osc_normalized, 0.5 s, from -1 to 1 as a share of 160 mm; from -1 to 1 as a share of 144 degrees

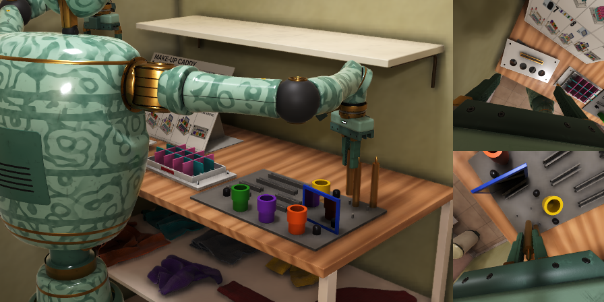R 388 -586 143, 1 -1 -100, 55 83 -1, 17. L 575 312 321, 0 0 -100, 0 -100 0, 110. Base. Camera -1055 -1008 685, 83 44 -33, 47 -88 -1

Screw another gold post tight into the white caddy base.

[0.191, 0.656, 0.221, -0.004, -0.003, 0.105, 1.00, 0.000, 0.000, 0.000, 0.000, 0.000, 0.000, -1.00, 0.000, 0.000, 0.000]
